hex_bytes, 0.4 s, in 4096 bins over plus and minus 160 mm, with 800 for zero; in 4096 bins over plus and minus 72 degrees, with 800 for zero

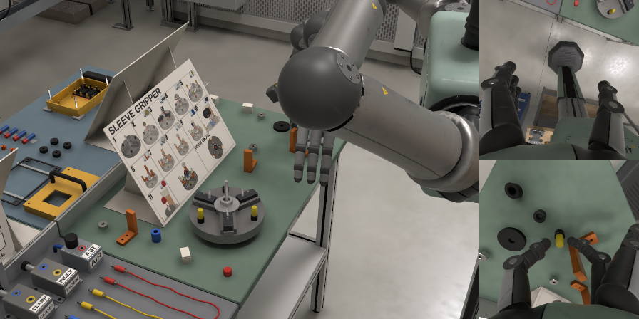R 173 1077 1633, 1 100 0, 43 -1 -90, 26, tips 0 -23 145, 23 102 129, 0 21 147, -23 103 129. L 139 679 961, 0 100 0, 24 0 97, 126, tips 0 76 145, 23 -74 147, 0 -74 147, -23 -74 147. Base. Camera 1119, 0 59 81, 100 1 0

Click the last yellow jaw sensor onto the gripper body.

80180281E7FF7F6806E6A8008528008008008008007AB801800800800800800800800800800000800800800800800800800800800800800800800800800
